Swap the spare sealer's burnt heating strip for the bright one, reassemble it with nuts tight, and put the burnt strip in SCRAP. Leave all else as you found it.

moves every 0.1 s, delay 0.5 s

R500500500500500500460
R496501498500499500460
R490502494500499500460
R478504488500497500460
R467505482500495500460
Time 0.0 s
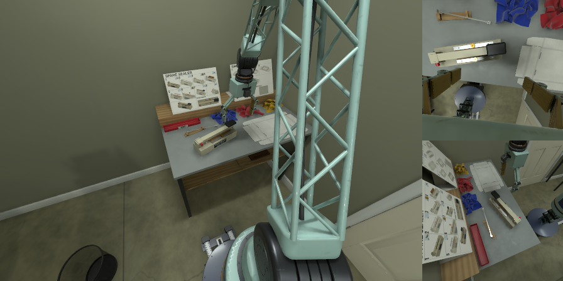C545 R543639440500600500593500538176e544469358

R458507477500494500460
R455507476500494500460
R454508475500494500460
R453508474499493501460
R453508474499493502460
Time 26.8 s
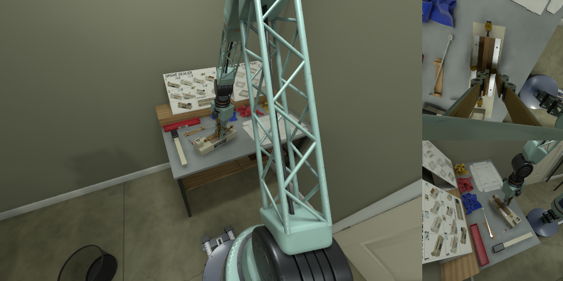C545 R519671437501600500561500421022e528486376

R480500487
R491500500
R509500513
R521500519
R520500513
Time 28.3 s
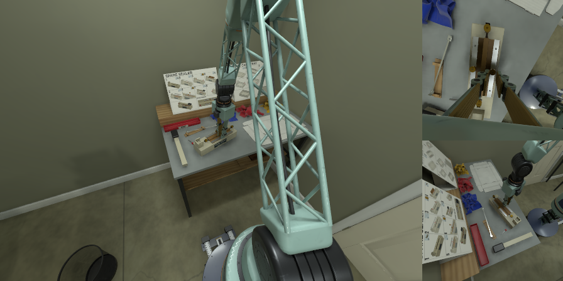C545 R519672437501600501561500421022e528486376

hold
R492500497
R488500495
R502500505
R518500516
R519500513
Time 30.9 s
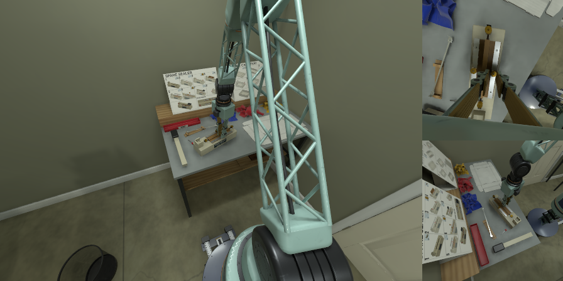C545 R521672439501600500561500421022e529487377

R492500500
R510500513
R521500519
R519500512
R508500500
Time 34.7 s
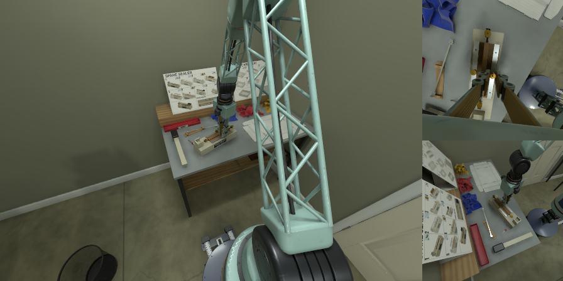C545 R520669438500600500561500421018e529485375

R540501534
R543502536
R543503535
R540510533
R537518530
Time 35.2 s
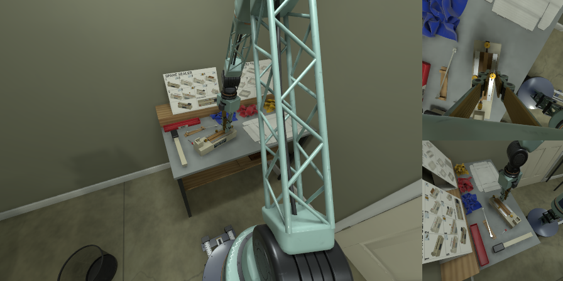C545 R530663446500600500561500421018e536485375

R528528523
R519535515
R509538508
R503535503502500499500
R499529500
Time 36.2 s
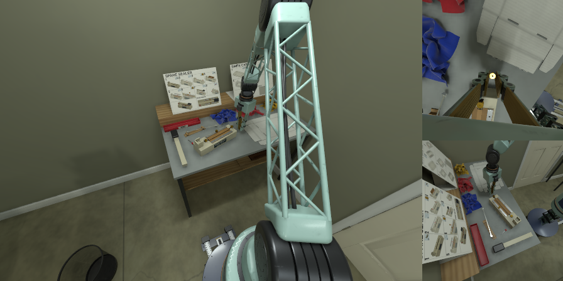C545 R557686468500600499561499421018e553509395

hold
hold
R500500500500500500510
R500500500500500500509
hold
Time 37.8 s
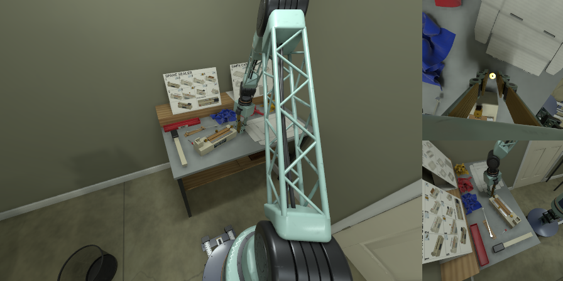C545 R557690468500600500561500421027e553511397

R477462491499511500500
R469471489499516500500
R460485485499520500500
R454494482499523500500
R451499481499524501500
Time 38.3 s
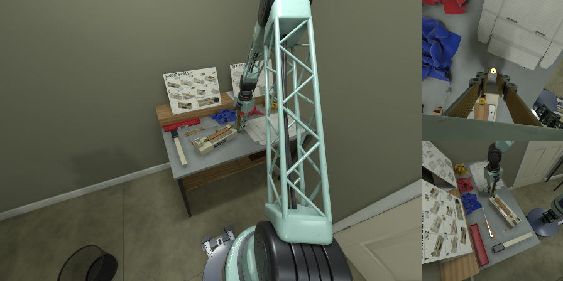C545 R553676467500600501557501418027e550499389

R451500482499524501500
R453502482499523501500
R457502483499521501500
R468502487499516501500
R479502492499510502500
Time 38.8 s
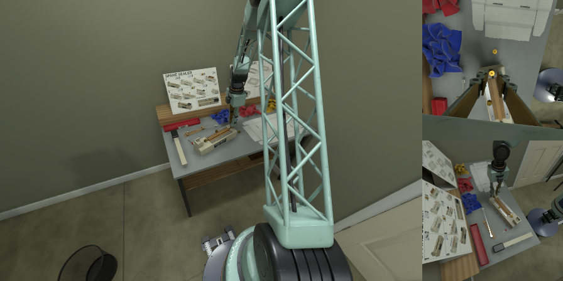C545 R534665459501600501525501403027e536490381

R490501497
hold
R501500501500500501500
hold
hold
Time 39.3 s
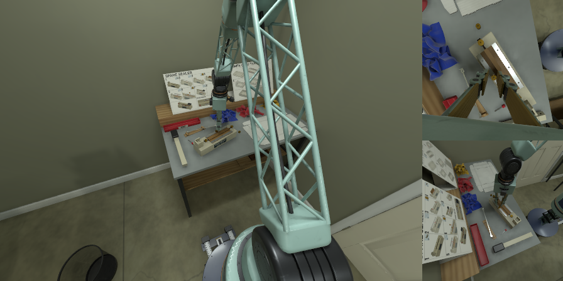C545 R512666451502600501488501401027e524489378

R500503500
R500506500
R500510500
R500511499
R500510499
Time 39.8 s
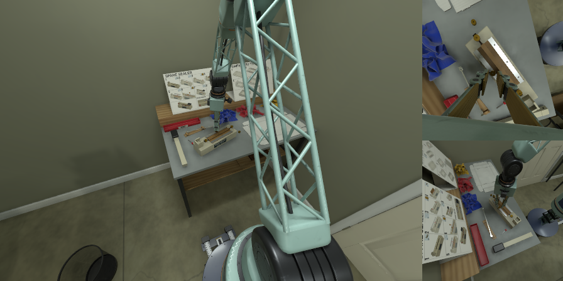C545 R511666450500600500485500401027e524489378

R500507500
R500504500500500500500
R500501500
hold
R500499500500500500473
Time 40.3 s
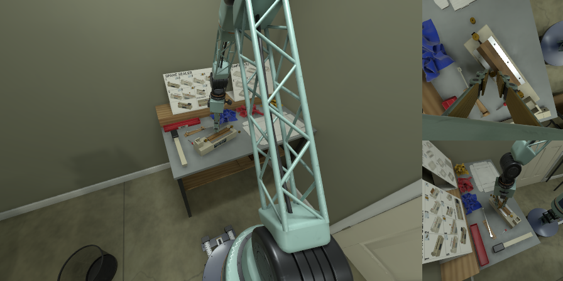C545 R511670450500600500485500401027e524491380

hold
hold
hold
hold
hold
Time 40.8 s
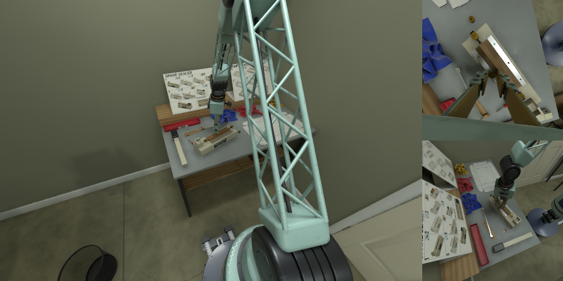C545 R511672450500600500485500401027e523492381

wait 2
R500500500500489500500
R500500500500478500500
R500500500500473500500
R500500500500473500500
R500500500500473500500
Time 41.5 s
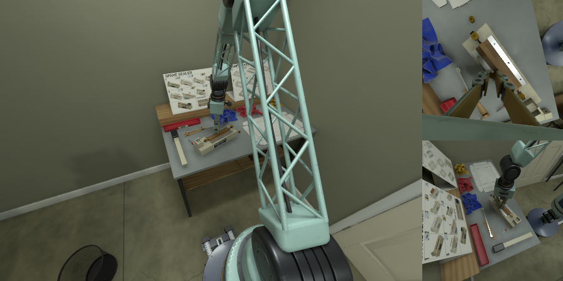C545 R511671450500600500485500401017e523492381

R500500500500474500500
R500500500500474500500
R500500500500475500500
R500500500500485500500
R500500500500495500500
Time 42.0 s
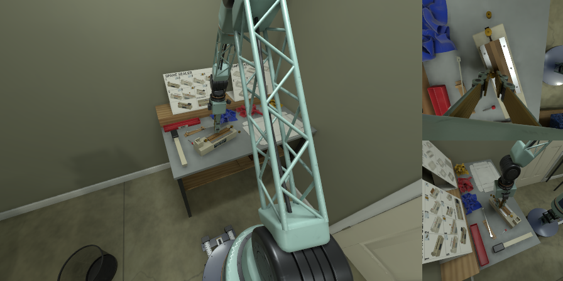C545 R511671450500600500527500404017e523492381

hold
hold
R500500500500500500510
R500500500500500500504
hold
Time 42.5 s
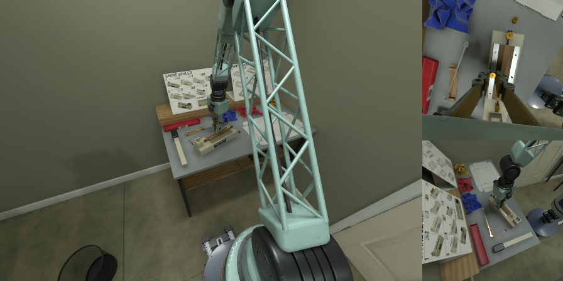C545 R511671450500600500561500421017e524492381

hold
hold
hold
R501500501
R507500504
R511500504
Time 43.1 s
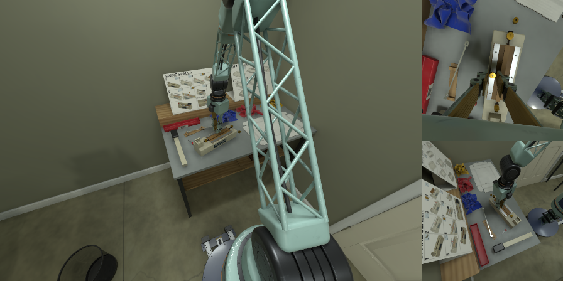C545 R511671450500600500561500421022e524492381

R498500495
R482500485
R481500488
R491500499
R508501512
R521501518
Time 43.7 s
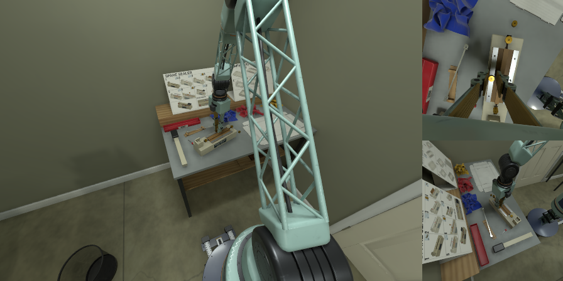C545 R512672450499600500561500421022e525492381

R520501513
R508500500
R490500487
R479500482
R481500487
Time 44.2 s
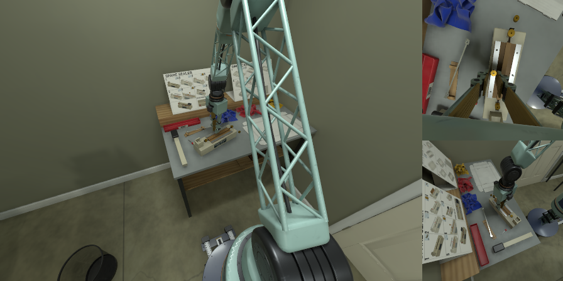C545 R512672451500600500561500421022e524493381

R492500499
R509500513
R521500519
R520500513
R509500501
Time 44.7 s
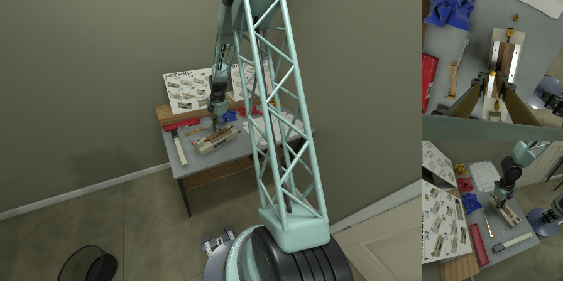C545 R508672448500600501561501421022e522491379

R491500487
R478500481
R480500487
R492500500
R509500513
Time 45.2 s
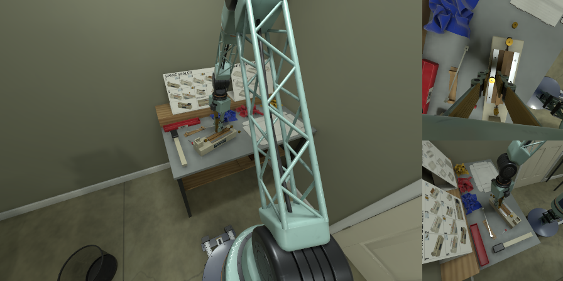C545 R514672452499600499561500421022e526493382

R521500518
R520500513
R509500501
R491500487
R479500482
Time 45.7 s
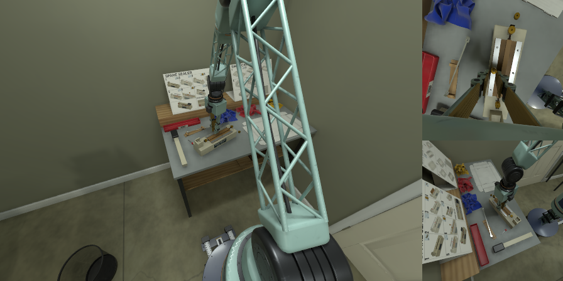C545 R509671449501600500561500421022e522492381

R480500487
R492500500
R509500513
R521500519
R520500513
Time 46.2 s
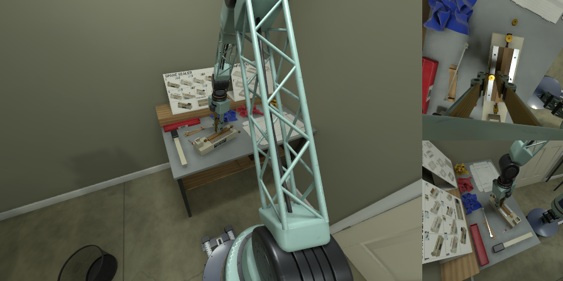C545 R510672449499600501561501421022e523491380

R509500500
R491500487
R479500482
R480500487
R492500500
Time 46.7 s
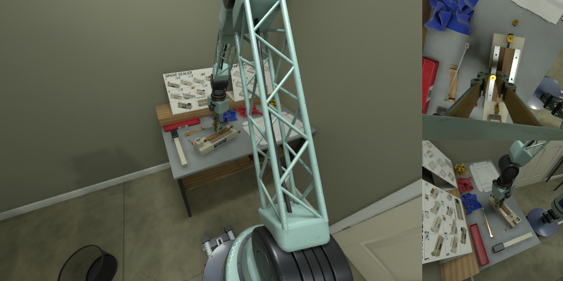C545 R513672452500600500561500421022e525493382

R509501513
R521501518
R520501513
R509500501
R491499487
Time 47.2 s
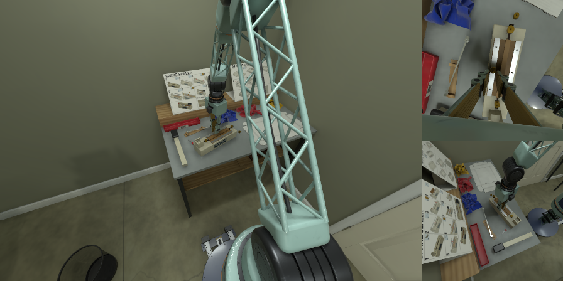C545 R507671448500600501561501421022e521491379

R480499482
R487500491
R503500504
R507501508
hold
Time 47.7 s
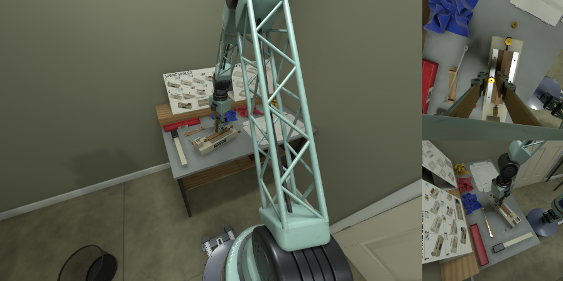C545 R512672451499600500561501421022e525492381

hold
hold
R493499497
R489499496
R502500505
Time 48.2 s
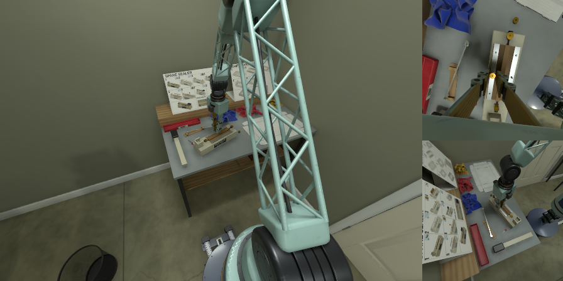C545 R511672450500600500561500421022e524492381

R518500515
R519500512
R508500500
R491500487
R479500482
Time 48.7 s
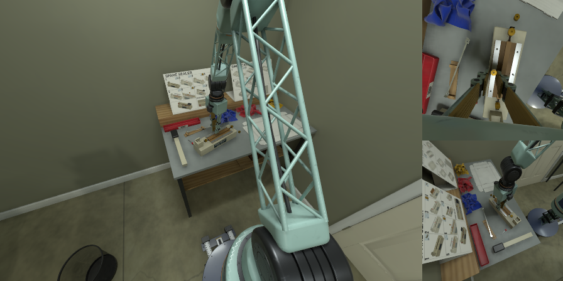C545 R510671450500600500561500421023e523492381

R480500488
R492500500
R509501513
R522501519
R520500513
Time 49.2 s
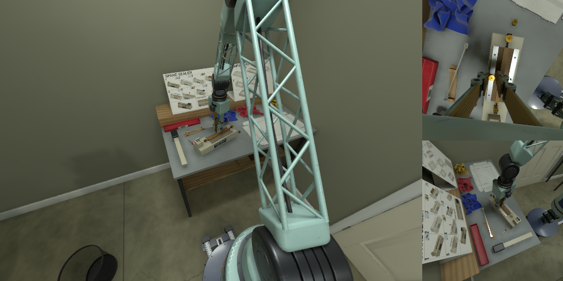C545 R510671449499600500561501421022e523491380

R508500501
R490500487
R479500482
R481500488
R493500501
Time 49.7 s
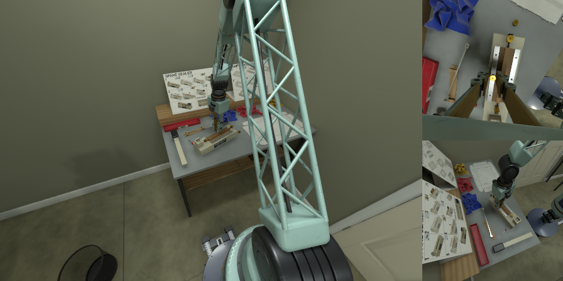C545 R514672453500600500561500421022e525493382

R509501514
R521500518
R519500512
R509500500
R491500487
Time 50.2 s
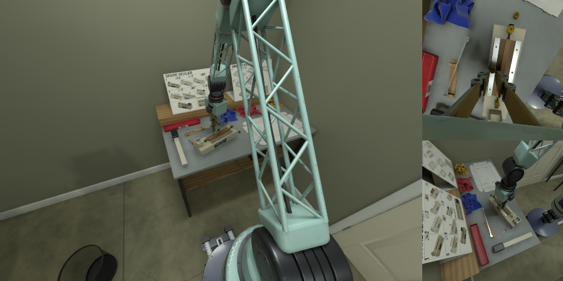C545 R508671448500600501561500421022e521491380

R479500482
R480500488
R492500501
R510500514
R522500518
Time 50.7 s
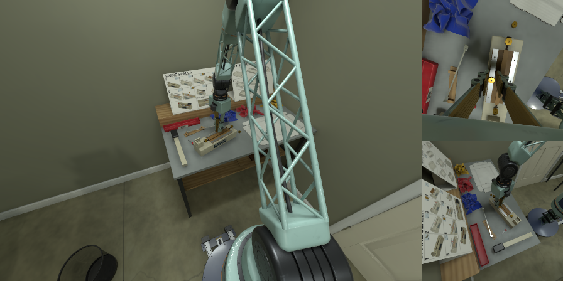C545 R512672450499600500561500421022e525492381

R519501512
R508500500
R491500487
R479500482
R480500488
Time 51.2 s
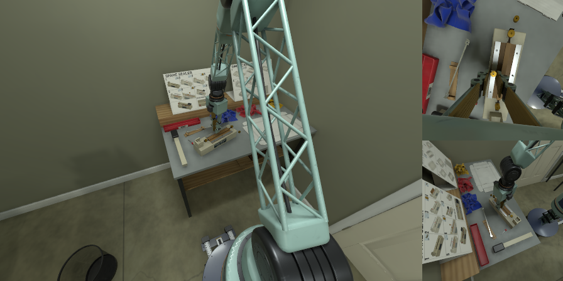C545 R512671452500600500561500421022e524493381

R492500501
R509500514
R522500518
R520500512
R509500501
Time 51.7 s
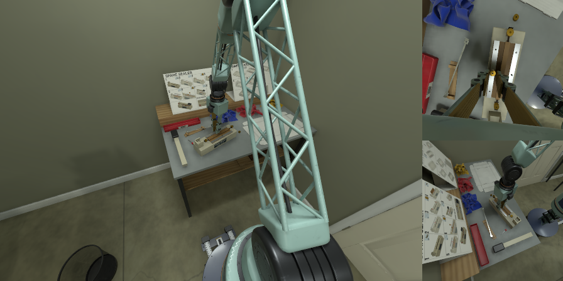C545 R508671448500600501561501421022e522491380

R496500493
R489499492
R490499495
hold
hold
